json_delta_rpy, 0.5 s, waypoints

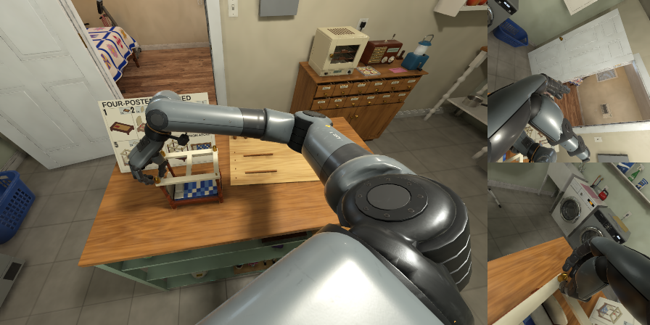R 540 3 201, 1 -1 -100, -3 100 -1, 16, tips 17 31 123, 25 65 124, 6 62 124, -13 42 60. L 431 153 630, 67 -73 13, -71 -59 38, 96, tips 17 13 122, 29 -106 123, 6 -107 125, -18 -107 121. Base. Head -33 50. Camera 115 -42 659, 54 -35 -76, -54 -84 0

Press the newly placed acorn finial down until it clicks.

{"right": {"position": {"x": -2.1, "y": 0.6, "z": 9.2}, "rotation": {"roll": 0.0, "pitch": 0.0, "yaw": 0.1}, "grip": 0.03, "thumb": {"thumb_x": 0.0, "thumb_y": 6.5, "thumb_z": 0.0}, "index": {"index_x": -0.3, "index_y": -7.9, "index_z": 0.1}, "middle": {"middle_x": 0.0, "middle_y": -8.6, "middle_z": 0.0}, "ring": {"ring_x": 0.0, "ring_y": -1.9, "ring_z": 6.4}}, "head": {"pan": 0.2, "tilt": 0.0}}
